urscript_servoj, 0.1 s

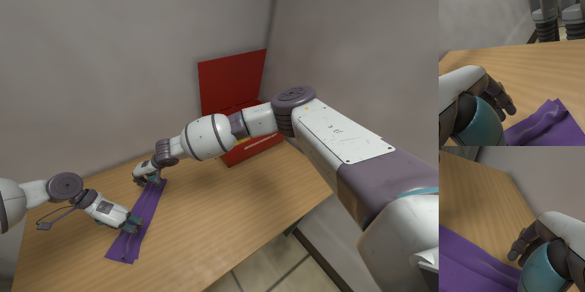R joints 88 16 -112 93 58 -30 30, 593 201 875, 2 3 -100, 41 91 3, 57, tips 21 19 153, 30 96 155, 6 97 155. L joints 90 69 -117 113 116 -49 -88, 415 281 879, 1 0 -100, 35 94 0, 55, tips 21 -20 153, 30 -96 155, 6 -96 155. Torso joints 563. Base. Head -12 45. Camera 114 -17 1546, 69 -15 -71, -21 -98 0
servoj([1.5297, 0.2794, -1.9477, 1.6235, 1.0049, -0.5295, 0.5211]) # right
rq_move(134) # right
set_thumb([0.021, 0.019, 0.153]) # right
set_index([0.030, 0.096, 0.155]) # right
set_middle([0.006, 0.097, 0.155]) # right
servoj([1.5709, 1.2096, -2.0372, 1.9781, 2.0218, -0.8545, -1.5280]) # left
rq_move(137) # left
set_thumb([0.021, -0.020, 0.153]) # left
set_index([0.030, -0.096, 0.155]) # left
set_middle([0.006, -0.096, 0.155]) # left
set_torso([0.563])
set_base([0.000, 0.000, 0.0000])
set_head([-0.2114, 0.7861])

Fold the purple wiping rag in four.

servoj([1.4732, 0.3042, -1.8841, 1.6581, 0.8564, -0.6259, 0.6938]) # right
rq_move(127) # right
set_index([0.030, 0.098, 0.155]) # right
servoj([1.5531, 1.1928, -2.0071, 1.9168, 2.1029, -0.8898, -1.5967]) # left
rq_move(153) # left
set_thumb([0.021, -0.027, 0.153]) # left
set_index([0.030, -0.092, 0.154]) # left
set_middle([0.006, -0.095, 0.155]) # left
set_base([0.000, 0.000, 0.0002])
